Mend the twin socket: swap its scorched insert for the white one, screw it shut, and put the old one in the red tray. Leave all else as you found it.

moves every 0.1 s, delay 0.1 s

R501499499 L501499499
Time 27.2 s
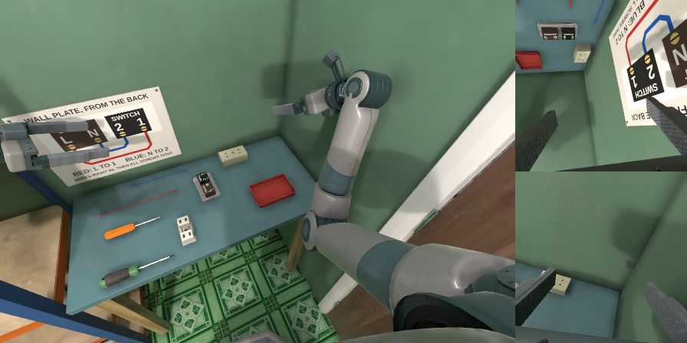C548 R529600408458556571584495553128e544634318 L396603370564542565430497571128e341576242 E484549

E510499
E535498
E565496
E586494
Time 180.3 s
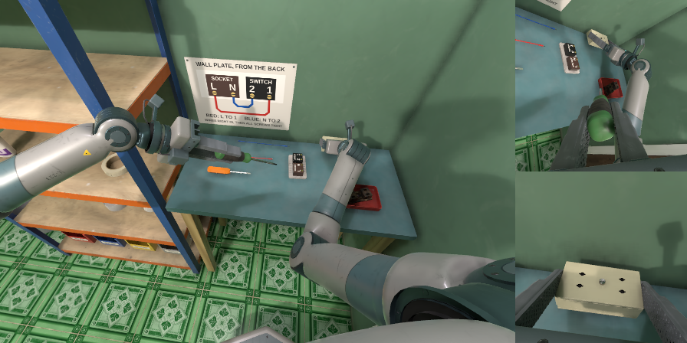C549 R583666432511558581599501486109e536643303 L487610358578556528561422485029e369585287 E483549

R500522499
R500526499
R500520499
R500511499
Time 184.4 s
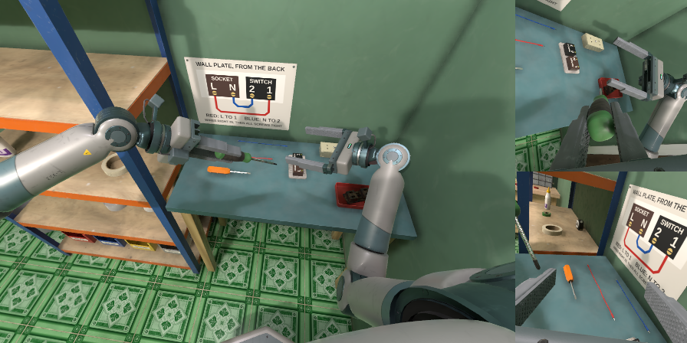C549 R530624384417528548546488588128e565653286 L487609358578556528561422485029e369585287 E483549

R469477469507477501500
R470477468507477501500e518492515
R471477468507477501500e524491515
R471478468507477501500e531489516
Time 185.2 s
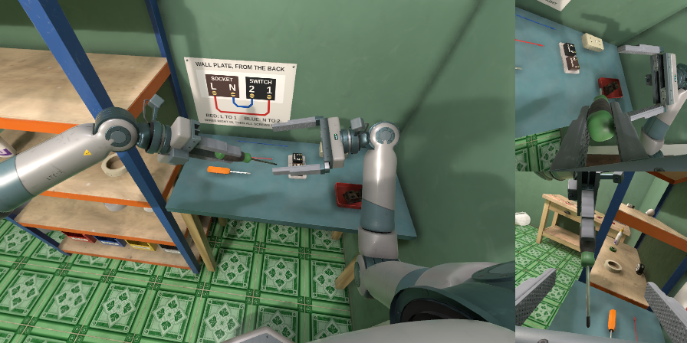C549 R510610364403523503497474596128e577647296 L487609358578556528561422485029e369585287 E483549

R488490485503489501500
hold
hold
hold
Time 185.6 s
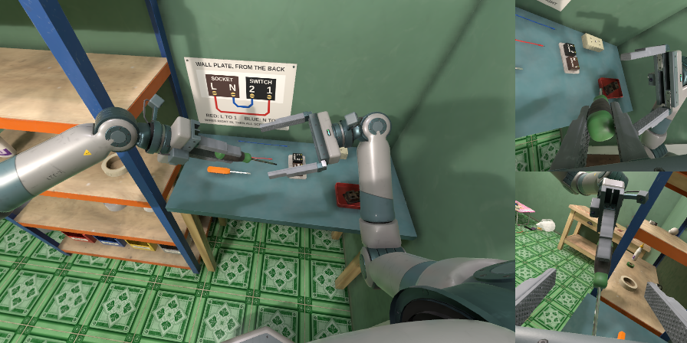C549 R506607360403522492485470594128e579645299 L487610358578556528561422485029e369585287 E483549

hold
hold
hold
R500498498 L499498499
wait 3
R488502499500501500460
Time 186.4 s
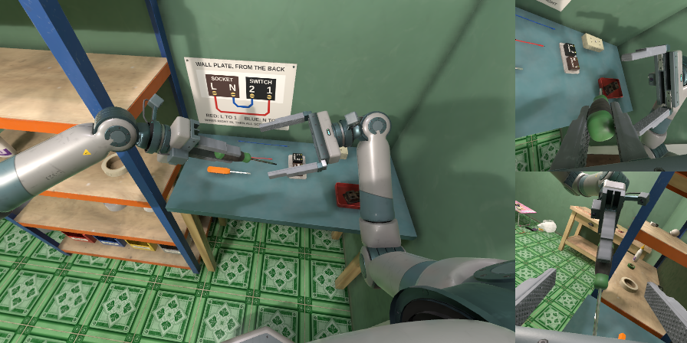C549 R506607360403522492485470594128e579645299 L487609358578556528561422485029e369585287 E483549

R476505499500501500460
R464507498500501500460
R461507497500501500478
R464507496e474506497
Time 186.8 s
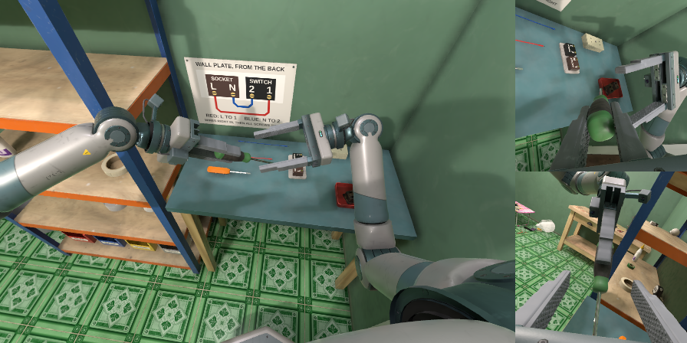C549 R498609360403522493486470594088e573647298 L487609358578556528561422485029e369585287 E483549

R472505497
R482503497
hold
hold
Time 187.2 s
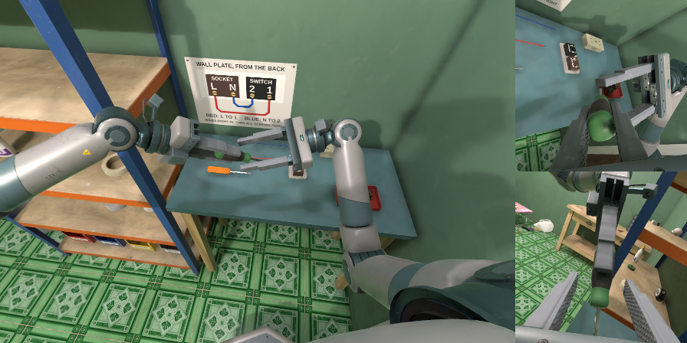C549 R489610359403522493487470595066e568648298 L487609358578556528561422485029e369585287 E483549

hold
hold
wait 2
R501499499500500501460
R501499499500500501460
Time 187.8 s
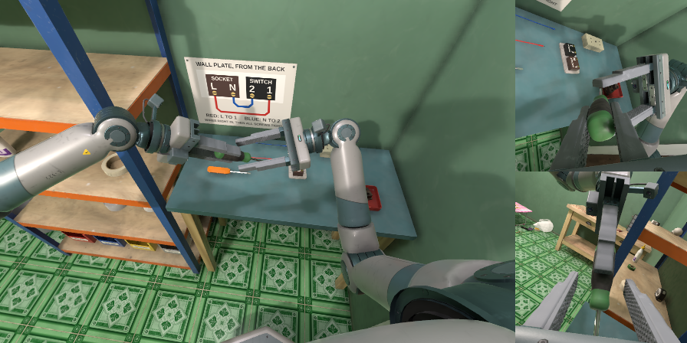C549 R489610359403521493487470595048e568648297 L487609358578556528561422485029e369585287 E483549

R500499499500500500460
R500499499500500500467
hold
hold
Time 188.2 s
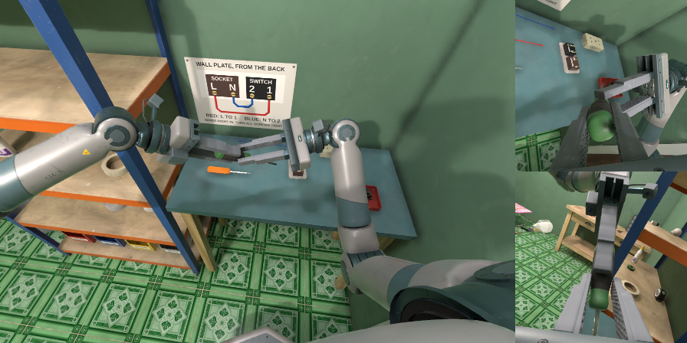C549 R489610359402521493487470595029e568648297 L487609358578556528561422485029e369585287 E483549

hold
hold
L500499499501500500531
hold
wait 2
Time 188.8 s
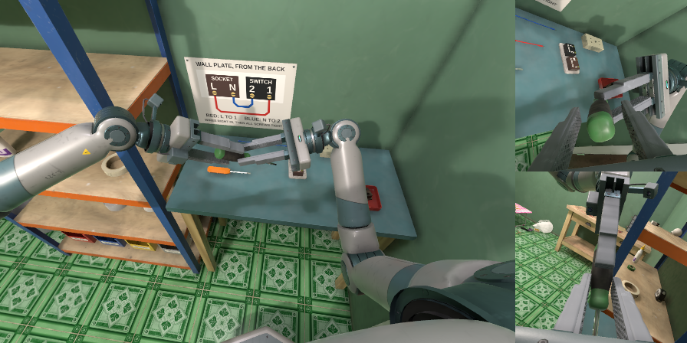C549 R489610359403521493487470595029e568648297 L487609358578556528561422484060e369585287 E483549

L496496497
L488490494
L477482490
L469477486
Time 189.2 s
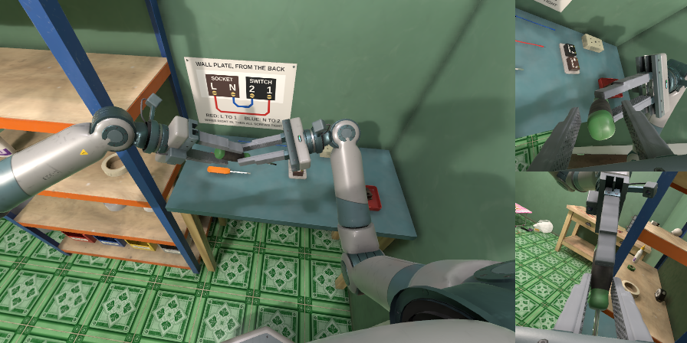C549 R489610359403521493487470595029e568648297 L485608357578556528561422484060e366583285 E483549

R495507500499501497500 L466475486
R487521502497504493500 L468476487
R479537505494507489500 L476481489
R472550507493509485500e486505492
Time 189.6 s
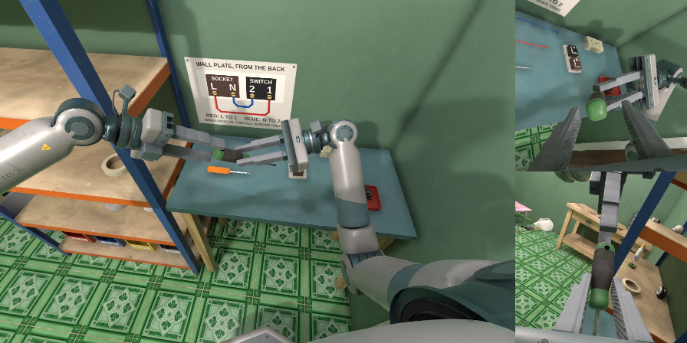C549 R485616360404527496489474596029e567648296 L473599353578556529561423484060e359579278 E483549

R469556508492510483500e482504492
R467559508491511481500e479504494
R468560509491512481500e478503496 L500499499
R468560508491512481500e475502497
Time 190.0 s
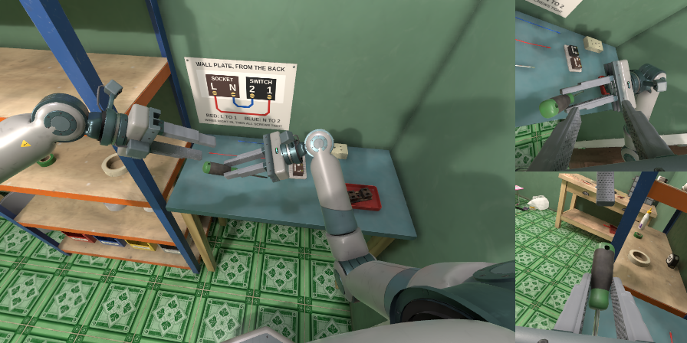C549 R476634363410543502495485599029e561650294 L472598352578556528561422484060e358579277 E483549

R469559508491511481500
R469558507491511481500
R472554506492510482500
R476546505494509485500
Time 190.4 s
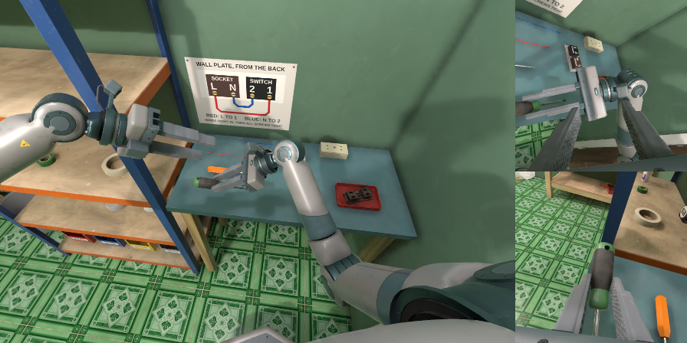C549 R465654366422562507505496600029e552650294 L472598352578556528561422484060e358578277 E483549

R483533503496507489500
R491517501
R497506500
hold
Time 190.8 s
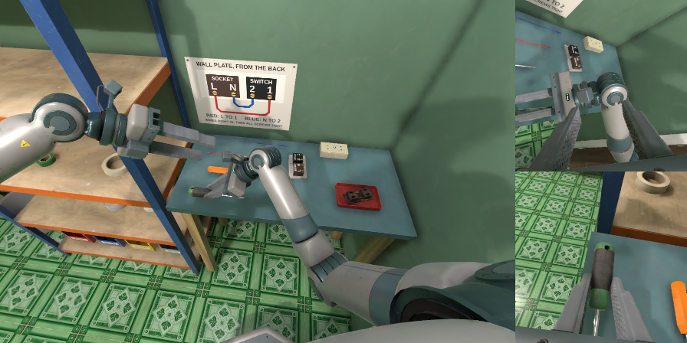C549 R459665367431572509513499599029e547649293 L472598352578556528561422484060e358578277 E483549

hold
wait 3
R502498500
L502499500
hold
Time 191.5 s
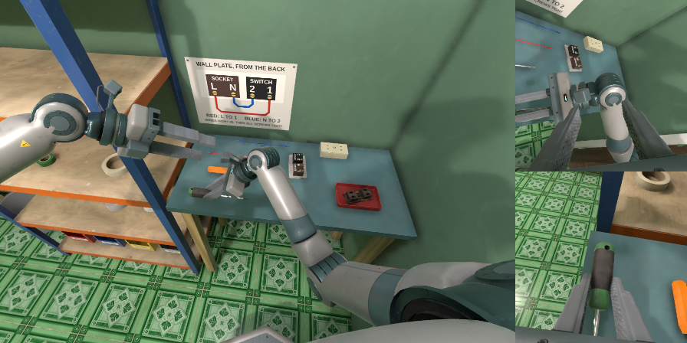C549 R459665367431572509513499599029e547649294 L472598352578556528561422484060e358579277 E483549

hold
hold
hold
R502510499499500499500
R503521499
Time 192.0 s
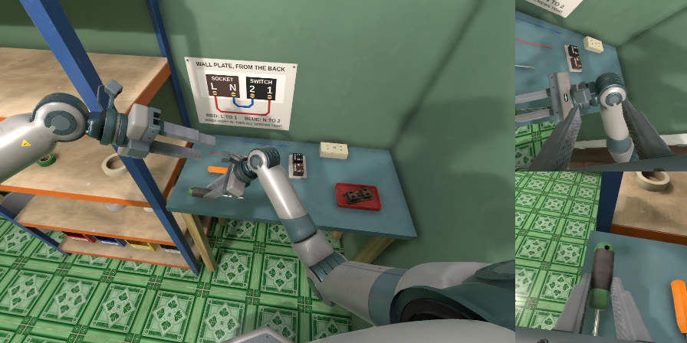C549 R460665367431572509513499599029e547649294 L472598353578556528561422484060e358579277 E483549

R503528499
R502526499
R502520499
R501513499
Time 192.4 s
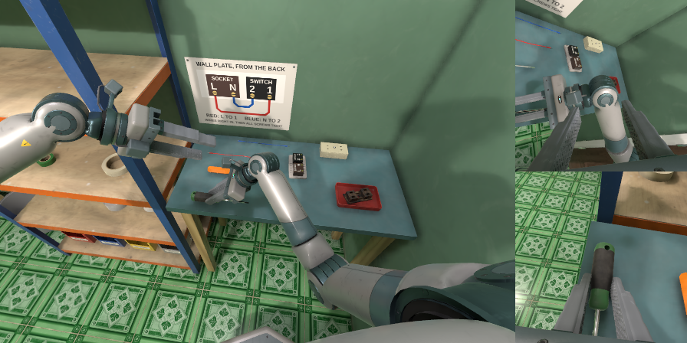C549 R460673367431572508512500599029e548650291 L472598353578556528561422484060e358579277 E483549

R501507499
hold
hold
hold
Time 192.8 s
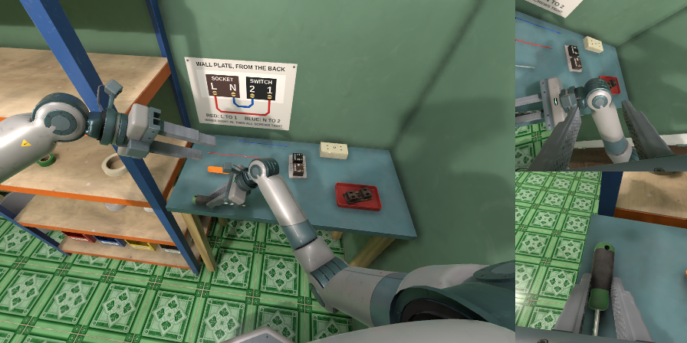C549 R460676367432572508513500599029e548651291 L472598353578556528561422484060e358579277 E483549

R501498499500500500537
hold
hold
hold
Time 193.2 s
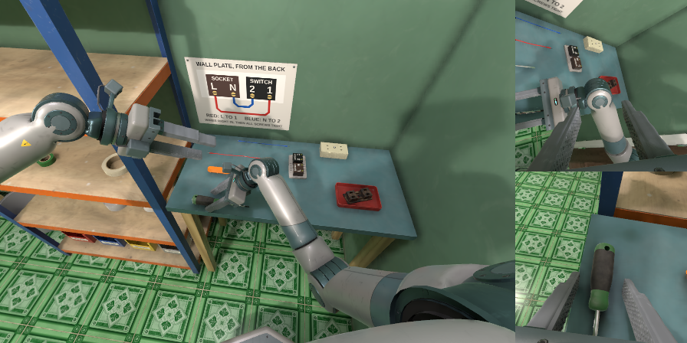C549 R460676367432573508513500599066e548651291 L472598353578556528561422484060e358579277 E483549

R501497499
R506483499
R510466498
R514448498
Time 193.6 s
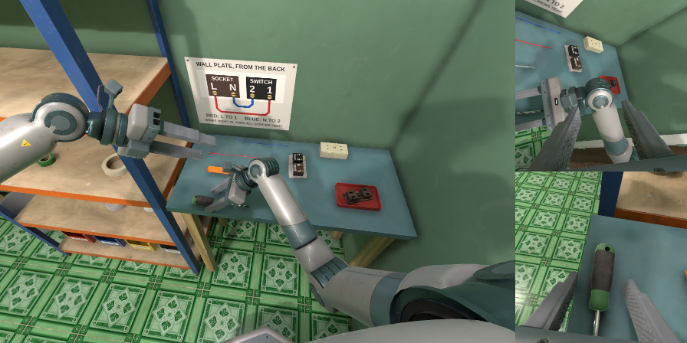C549 R461673367432572509513500599066e548650291 L472598353578556528561422484060e358579277 E483549

R514438498
R511437498500500500500e499489525
R507443499
R504462498
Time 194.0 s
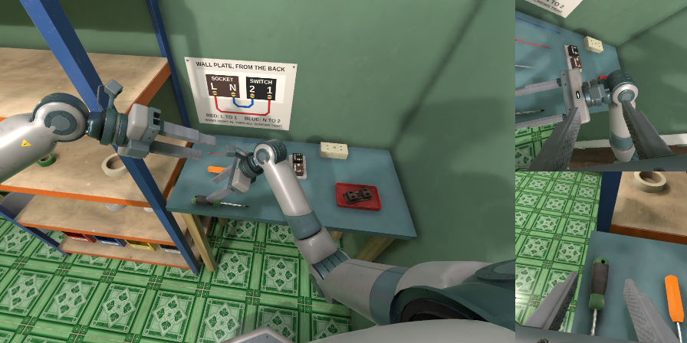C549 R465654366432572509513500599066e548648298 L472598353578556528561422484060e358579277 E483549

hold
R501493498
hold
hold
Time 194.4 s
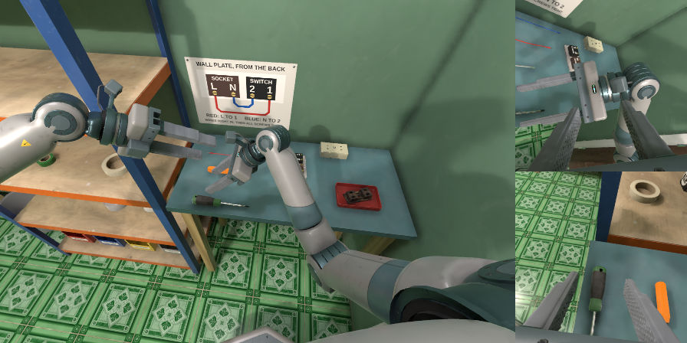C549 R465647366432573509513500599066e547646300 L472598353578556528561422484060e358578277 E483549

hold
hold
hold
hold
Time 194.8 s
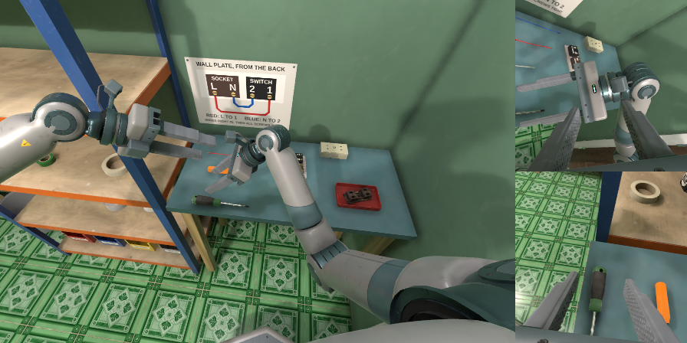C549 R465647366432573509513500599066e547646300 L472598353578556528561422484060e358578277 E483549

hold
hold
hold
hold
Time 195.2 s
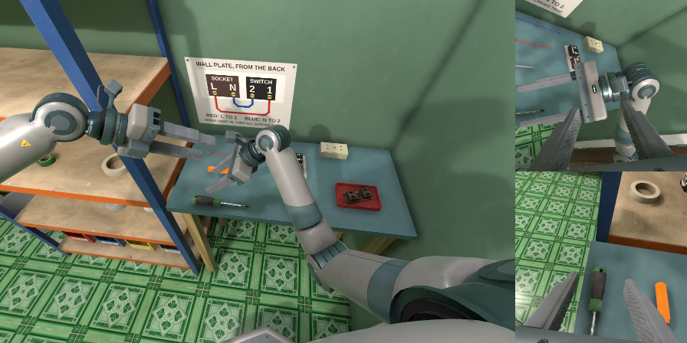C549 R465647366432573509513500599066e547646300 L472598353578556528561422484060e358578277 E483549

done
